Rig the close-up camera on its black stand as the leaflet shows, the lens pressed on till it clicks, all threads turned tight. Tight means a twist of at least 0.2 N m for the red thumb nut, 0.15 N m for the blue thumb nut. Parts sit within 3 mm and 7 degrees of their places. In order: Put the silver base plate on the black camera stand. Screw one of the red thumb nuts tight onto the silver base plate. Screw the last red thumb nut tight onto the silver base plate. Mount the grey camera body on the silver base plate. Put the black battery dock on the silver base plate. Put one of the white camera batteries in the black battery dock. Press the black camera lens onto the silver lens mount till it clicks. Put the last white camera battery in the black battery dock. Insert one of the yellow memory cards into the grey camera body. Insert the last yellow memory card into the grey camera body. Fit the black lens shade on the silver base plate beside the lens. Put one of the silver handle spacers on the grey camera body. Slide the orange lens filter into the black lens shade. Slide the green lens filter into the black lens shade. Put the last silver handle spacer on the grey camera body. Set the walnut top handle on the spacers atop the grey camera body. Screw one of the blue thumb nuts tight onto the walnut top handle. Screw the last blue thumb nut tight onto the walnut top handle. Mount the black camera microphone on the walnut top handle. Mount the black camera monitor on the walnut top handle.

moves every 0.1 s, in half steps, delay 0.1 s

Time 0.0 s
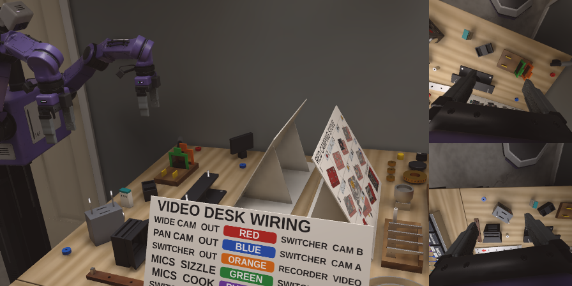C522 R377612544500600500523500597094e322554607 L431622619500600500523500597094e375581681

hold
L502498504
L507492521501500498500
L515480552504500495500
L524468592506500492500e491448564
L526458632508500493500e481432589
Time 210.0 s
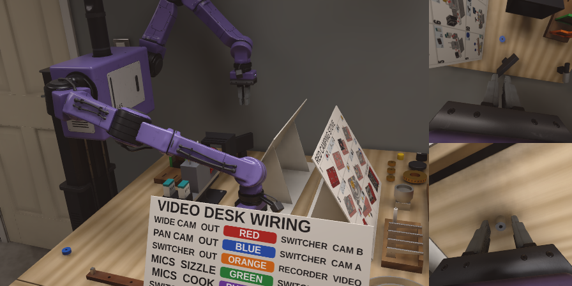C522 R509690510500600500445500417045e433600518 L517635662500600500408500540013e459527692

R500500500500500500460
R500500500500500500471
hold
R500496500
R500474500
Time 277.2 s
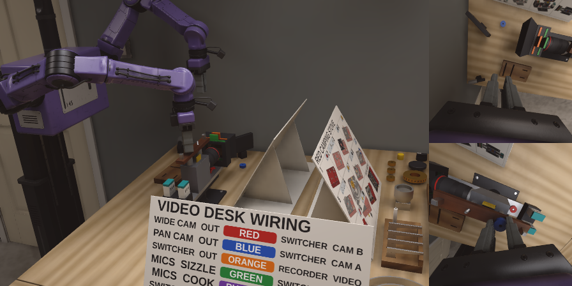C522 R465641570500600500494500400025e387564548 L476617655500600500462500408015e419530708

R500500500498654499500
R500500500500652500500
R500500500500654500500
R500500500500654500500
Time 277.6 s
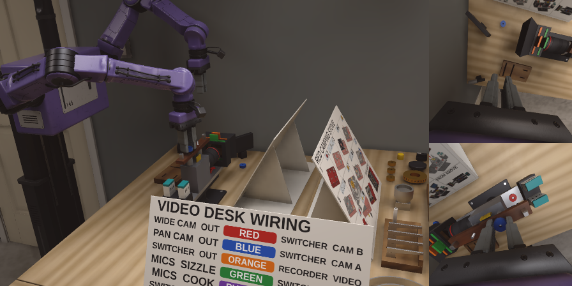C522 R465641570500600500419500441025e387563548 L476617655500600500462500408015e419530708

R500500500500654500500
R500500500500652500500e501490511
R500500500500652500500
R500500500498652499500
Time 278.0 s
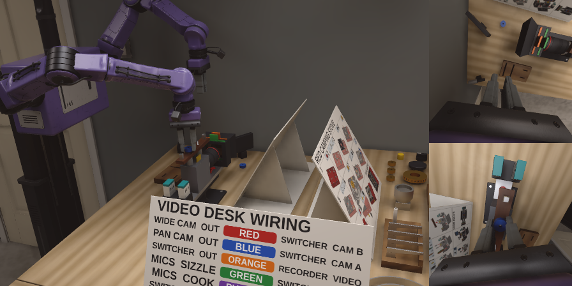C522 R465641570500600500403500525025e387562549 L476617655500600500462500408015e419531708

R500500500498654499500
R500500500498654499500
R500502500500646500500
R500500500500604500500
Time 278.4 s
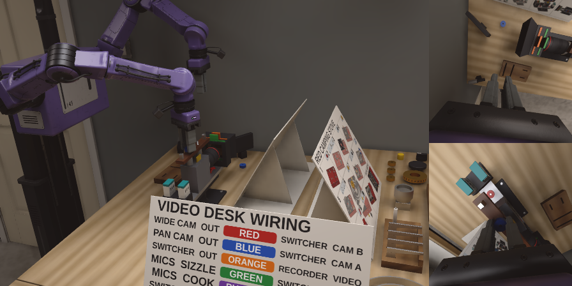C522 R465641570500600500457500590025e388560551 L476617655500600500462500408015e419531708

R500500500500556500500
hold
hold
hold
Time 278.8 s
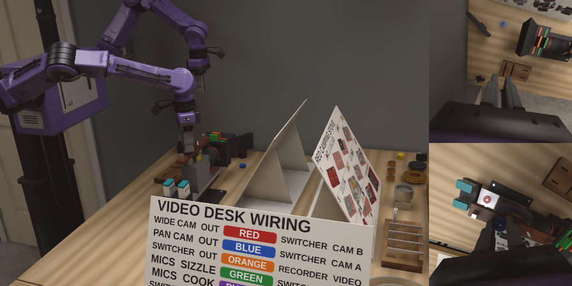C522 R465641570500600500480500598025e388560551 L476617655500600500462500408015e419531708

R500500500499452502511
R500500500499402502500
R500500500500362500500
R500500500500350500500
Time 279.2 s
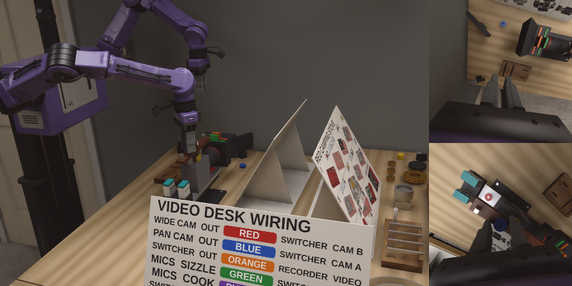C522 R465641570499600500451500587036e388561551 L476617655500600500462500408015e419531708

R500498500500348500500e499502494
R500498500500346500500
R499500502500346500500
R499500502502348501500
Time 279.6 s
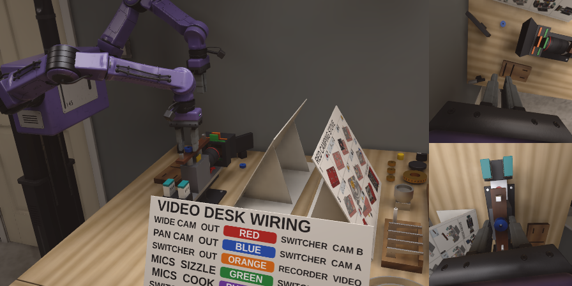C522 R465641570500600499400500507036e388562549 L476617655500600500462500408015e420530708

R498500499500348500500
R500500500502348501500
R498500499500346500500
R500500500500346500500
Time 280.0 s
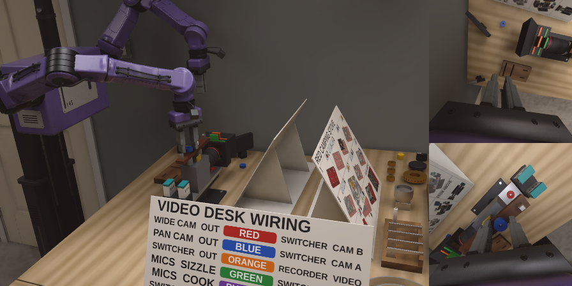C522 R465641570499600500423499436036e387563548 L476617655500600500462500408015e420530708

R500500500500348500500
R500500500500348500500
R500500500502348501500
R500498500502346501500e500502500
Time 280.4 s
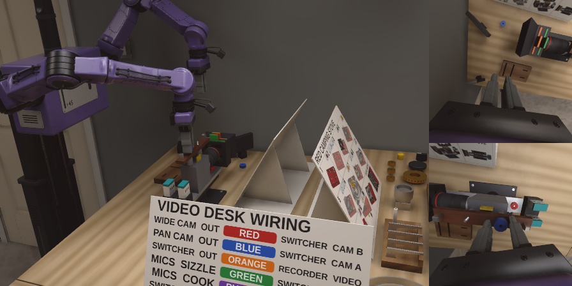C522 R465641570500600499500499400036e387564547 L476617655500600500462500408015e420530708

R500500500502346501500
R500500500500346500500
R500500500500348500500
R500500500500348500500
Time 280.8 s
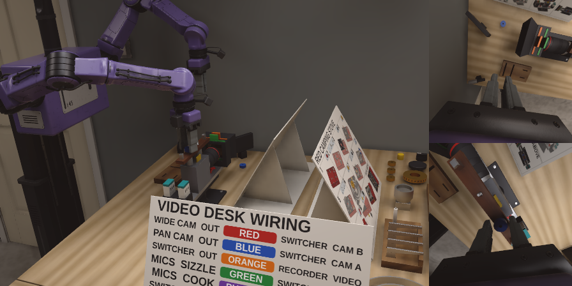C522 R465641570500600499584500446036e387565547 L476617655500600500462500408015e419531708

R500500500500348500500
R500500500502348501500
R500500500502348501500
R498500499500346503500
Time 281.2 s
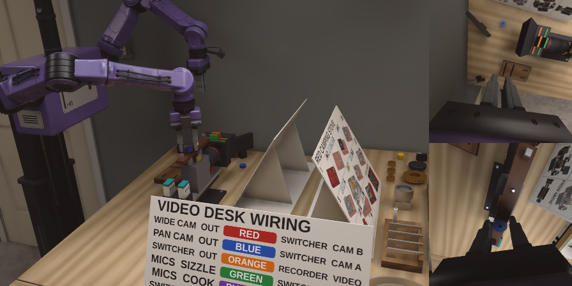C522 R465641570500600500598500519036e387566546 L476617655500600500462500408015e419531708

R498500499500346500500
R500500500500354500500
R500498500500396500500
hold
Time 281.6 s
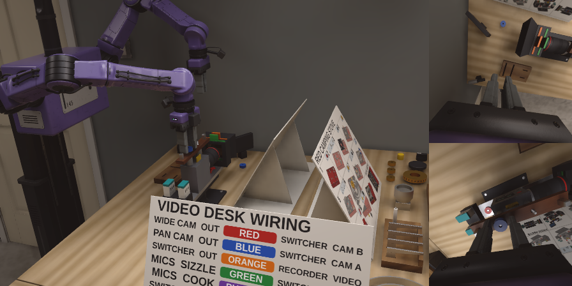C522 R465641570500600500549500587036e387567545 L476617655500600500462500408015e419531708

hold
R500500500500496500500
hold
hold
hold
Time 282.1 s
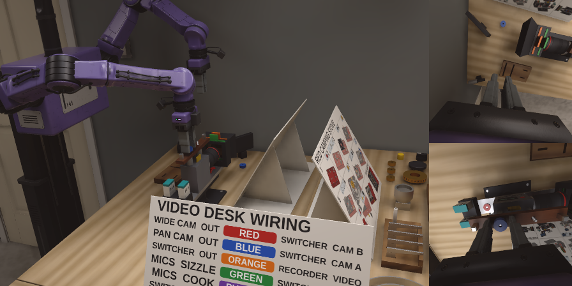C522 R465641570500600499535501594036e387567545 L476617655500600500462500408015e419531708

R500500500500550500464e501492506
R499500502500598500500
R499500502500638500500
R500500500498650499500
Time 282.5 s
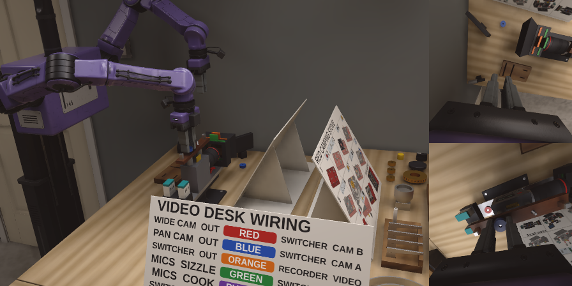C522 R465641570500600500571501571024e387566546 L476617655500600500462500408015e419530708

R500500500498652499500
R500500500498654499500
R500500500498654499500
R500500500498654499500
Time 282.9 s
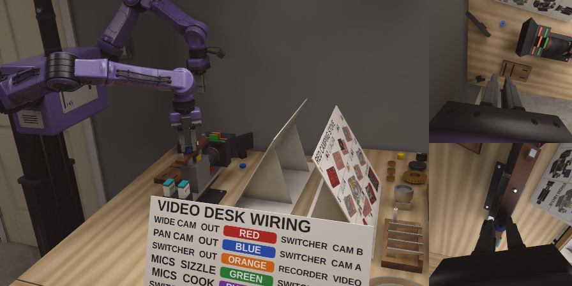C522 R465641570499600500600501502024e387566546 L476617655500600500462500408015e419530708

R500500500498652499500
R500500500498652499500e499490507
R500500500498652499500
R500500500498654499500
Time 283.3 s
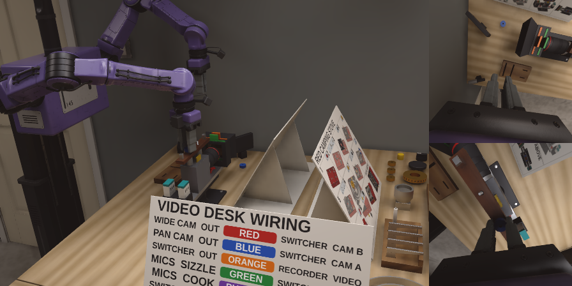C522 R465641570499600500565500424024e387565546 L476617655500600500462500408015e419530708

R500500500498654499500
R500500500497654500500
R500500500497652500500
R500500500497652500500
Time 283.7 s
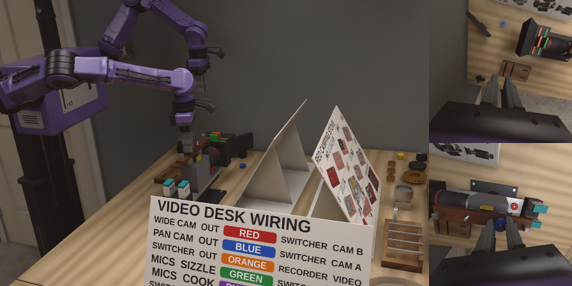C522 R465641570500600500472500404024e387564547 L476617655500600500462500408015e419531708

R500502500497652500500
R500502500497654500500
R500502500497654500500e501490511
R500502500497654500500
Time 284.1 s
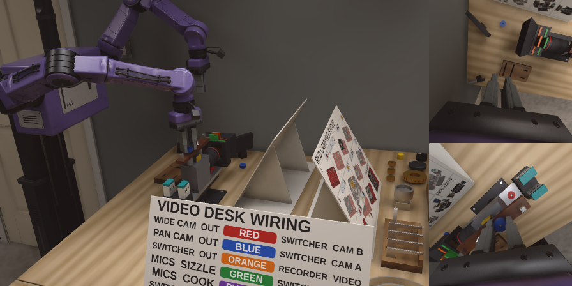C522 R465641570500600500408500460024e387563548 L476617655500600500462500408015e419531708

R500502500499652502500
R500502500499652502500
R500502500500652500500
R500502500500654500500
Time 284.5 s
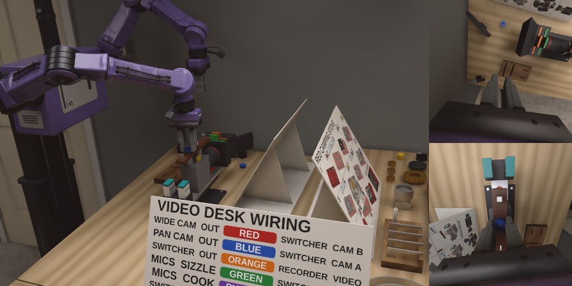C522 R465641570500600500411500545024e388562549 L476617655500600500462500408015e419531708

R500502500500654500500
R500502500500646500500e502488514
R500502500500604500500
hold
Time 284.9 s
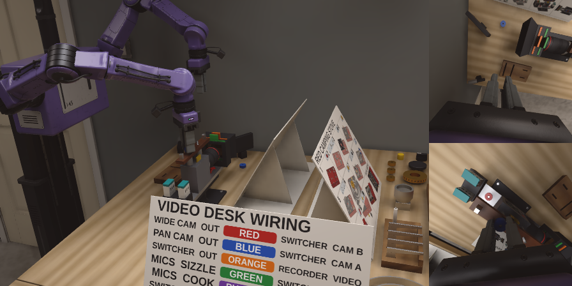C522 R465641570500600500466500594024e388561550 L476617655500600500462500408015e419531708

R499500502499520502500
hold
hold
hold
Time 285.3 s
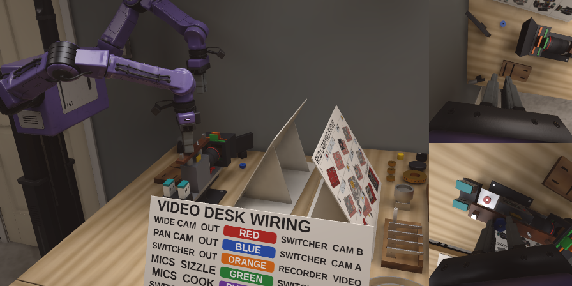C522 R465641570500600500481500598024e388560551 L476617655500600500462500408015e419531708

R500500500500450500512
R500500500500402500500
R500500500500360500500
R500500500500350500500
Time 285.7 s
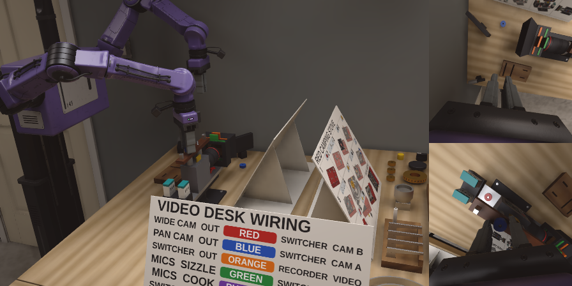C522 R465641570500600500442500582036e388561550 L476617655500600500462500408015e419531708

R500500500500348500500
R500500500500348500500
R500498500500346500500
R500500500499346502500
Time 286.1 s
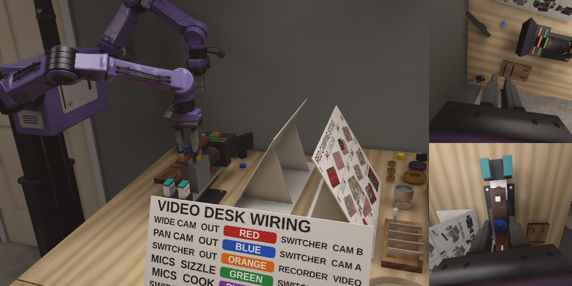C522 R465641570500600500400500508036e387563549 L476617655500600500462500408015e419531708

R500500500499346502500
R500500500500348500500
R500500500502348501500
R498500499502348501500e500500497
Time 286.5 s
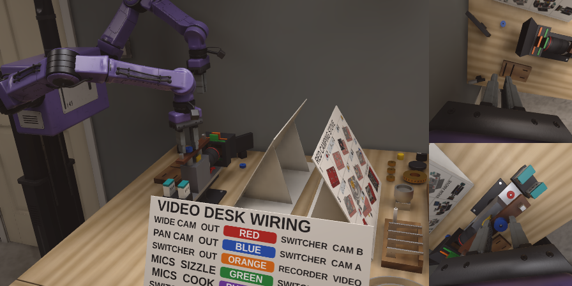C522 R465641570500600499423499436036e388564548 L477617655500600500462500408015e419531708

R498500499502348501500
R500500500500346500500
R500500500500346500500
R500500500500346500500
